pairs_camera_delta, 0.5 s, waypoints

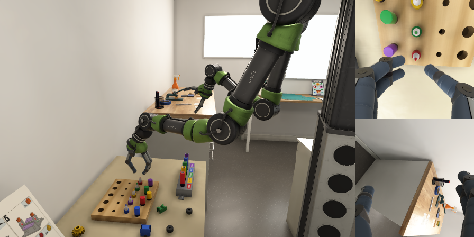R 82 -111 1376, -62 36 69, -40 -91 12, 126, tips 0 -75 146, 12 74 147, -12 74 147. L -169 229 1016, 6 96 26, -98 1 20, 30, tips 0 24 146, 12 -23 147, -12 -23 147. Base. Camera 594, 0 -96 -28

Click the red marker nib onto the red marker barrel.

R: position x=+0 y=+0 z=+0 index index_x=+0 index_y=+0 index_z=+0 middle middle_x=+0 middle_y=+0 middle_z=+0 | L: position x=-3 y=+7 z=-1 rotation rx=+0.0 ry=+0.0 rz=+0.4 grip=+1 thumb thumb_x=+0 thumb_y=+0 thumb_z=+0 index index_x=+0 index_y=-1 index_z=+0 middle middle_x=+0 middle_y=+0 middle_z=+0 | base forward=+0 left=+0 turn_left=+0.0
